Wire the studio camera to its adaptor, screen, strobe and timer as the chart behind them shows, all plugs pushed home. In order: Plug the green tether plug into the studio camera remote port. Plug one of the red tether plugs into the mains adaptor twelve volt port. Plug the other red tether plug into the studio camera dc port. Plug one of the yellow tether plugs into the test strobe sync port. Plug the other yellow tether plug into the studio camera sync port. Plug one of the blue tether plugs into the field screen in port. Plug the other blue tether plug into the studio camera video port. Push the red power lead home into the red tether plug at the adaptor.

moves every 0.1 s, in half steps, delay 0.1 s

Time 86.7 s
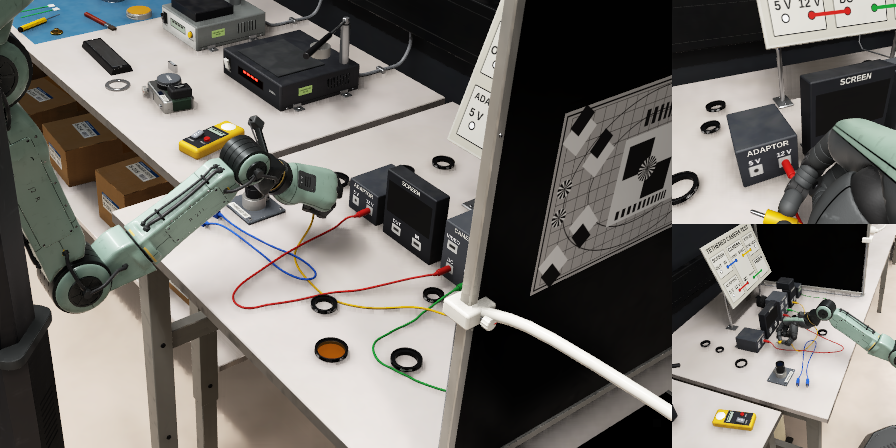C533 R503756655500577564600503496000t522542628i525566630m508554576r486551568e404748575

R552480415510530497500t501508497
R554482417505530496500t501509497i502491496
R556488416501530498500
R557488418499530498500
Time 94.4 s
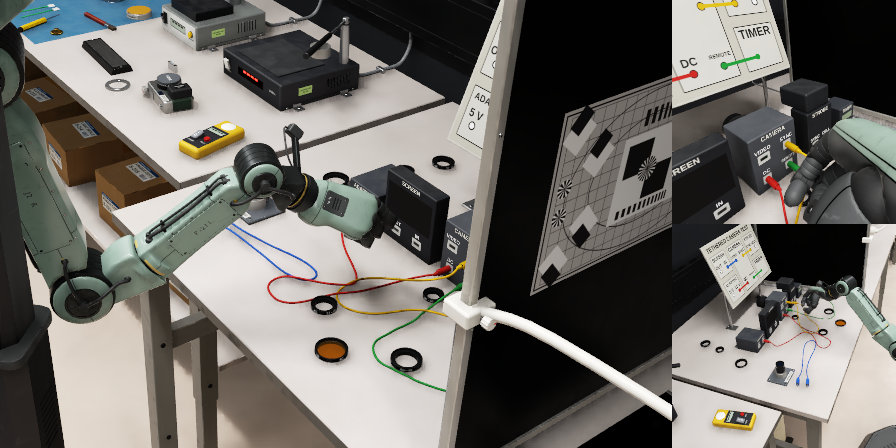C533 R520742617522575562594500466013t522533628i523579630m508552590r487548579e407748570

R405502537510460499500
R407502537508462500500
R407504538506462500500
R405506539502460501500
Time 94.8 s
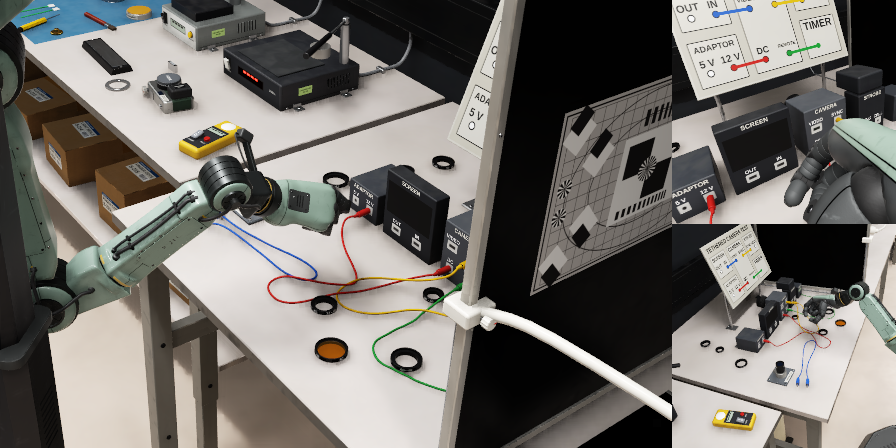C533 R498741625504571571600499494013t522533628i523579630m508552590r487548579e394750566

R405510539501460502500
R407514538501460502500
R408518540499460502500
R412528539496460501500
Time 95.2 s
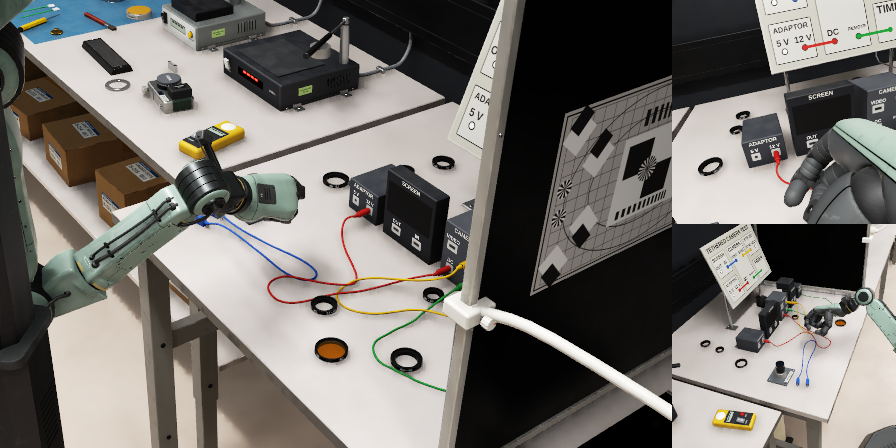C533 R477743633484570569597499523013t522533628i523579630m508552590r487548579e386750564

R415540538496460499500
R423552536495460497500
R431560535493462498500
R446560535493468498500
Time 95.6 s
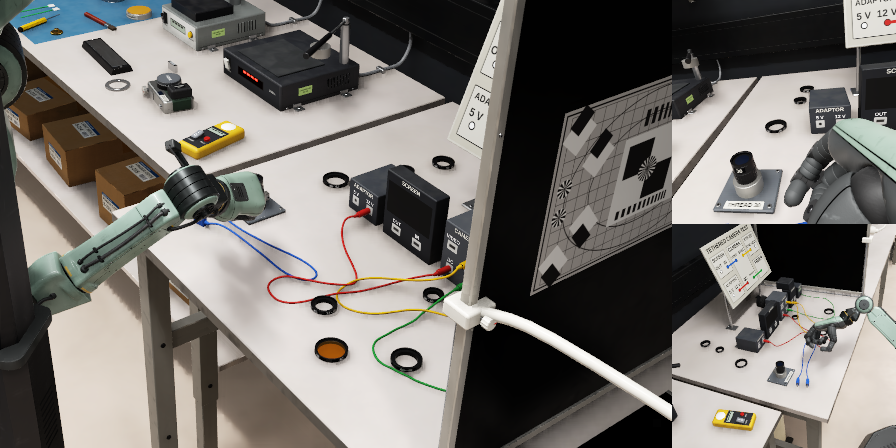C533 R457752641466574559586499551013t522534628i523579630m508552590r487548579e380750562

R462554532495474497500
R478538523498480499500
R489522514500488500500
R495510506500496500500
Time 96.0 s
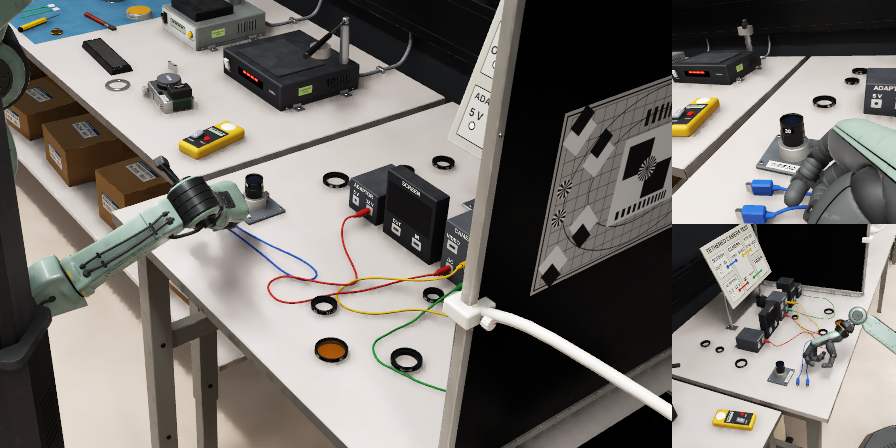C533 R448763647457577548574500567013t522533628i523579630m508552590r487548579e379750561

hold
hold
R499502502
R496506516495504497500
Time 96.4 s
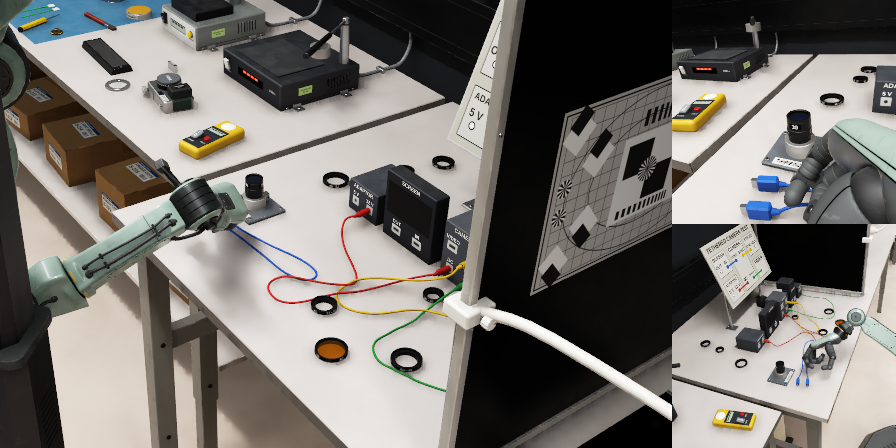C533 R447764648456577547573500569013t522533628i523579630m508552590r487548579e380750561

R493510531488508495500
R489514541485512492500
R489516545484512490500
R487514541487512491500
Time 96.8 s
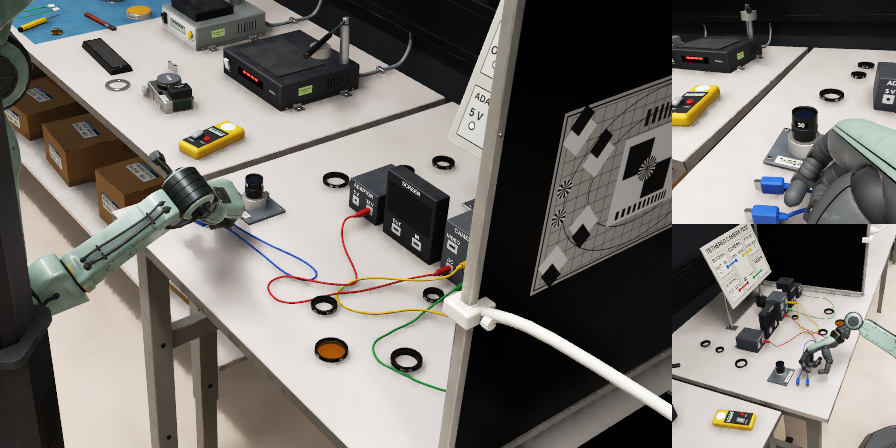C533 R446767653461581543576502564013t522533628i523579630m508552590r487548579e380750560

R490512534489510493500
R493514519494506495500
R497516503
R496512493
